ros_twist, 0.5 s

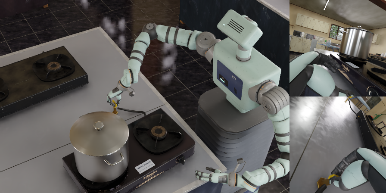R 558 -335 80, -6 3 -100, 90 -43 -7, 4, tips 10 30 104, 15 43 102, 4 49 104. L 430 264 122, 21 -90 -38, -95 -10 -31, 55, tips 13 -6 105, 18 -73 105, 3 -73 105. Camera 1173 994 1524, -37 -62 -69, -86 50 1

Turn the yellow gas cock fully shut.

right_twist: {linear: {x: 0.010, y: -0.004, z: 0.000}, angular: {x: 0.00, y: 0.01, z: -0.40}}
right_gripper: {position: 0.000}
right_thumb: {thumb_x: 0.000, thumb_y: 0.000, thumb_z: 0.000}
right_index: {index_x: 0.000, index_y: 0.000, index_z: 0.000}
right_middle: {middle_x: 0.000, middle_y: 0.003, middle_z: 0.003}
left_twist: {linear: {x: 0.000, y: 0.001, z: 0.000}, angular: {x: 0.00, y: 0.00, z: 0.00}}
left_gripper: {position: 0.055}
left_thumb: {thumb_x: 0.000, thumb_y: 0.000, thumb_z: 0.000}
left_index: {index_x: 0.000, index_y: 0.000, index_z: 0.000}
left_middle: {middle_x: 0.000, middle_y: 0.000, middle_z: 0.000}
